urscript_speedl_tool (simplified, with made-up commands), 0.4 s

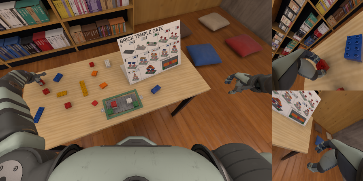R 441 483 275, 0 100 -2, 17 2 98, 44, tips 13 11 104, 20 67 105, 5 68 105, -8 34 55. L -643 672 421, -1 100 0, 67 0 -74, 26, tips 12 -20 104, 19 -59 105, 5 -59 105, -8 -35 47. Base. Head 0 62. Camera 1423, 0 88 47, 100 0 0

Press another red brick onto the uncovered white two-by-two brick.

right: speedl(in_tool([0.000, 0.000, 0.000, 0.00, 0.00, 0.00]), a=5)
right: rq_move(117)
right: set_thumb([0.000, 0.000, 0.000])
right: set_index([0.000, 0.000, 0.000])
right: set_middle([0.000, 0.000, 0.000])
right: set_ring([0.000, 0.000, 0.000])
left: speedl(in_tool([0.094, 0.136, -0.057, 0.00, 0.01, 0.06]), a=5)
left: rq_move(220)
left: set_thumb([0.000, 0.000, 0.000])
left: set_index([0.000, 0.000, 0.000])
left: set_middle([0.000, 0.000, 0.000])
left: set_ring([-0.003, -0.002, 0.000])
set_base([0.000, 0.000, 0.000])
set_head([0.00, 0.00])
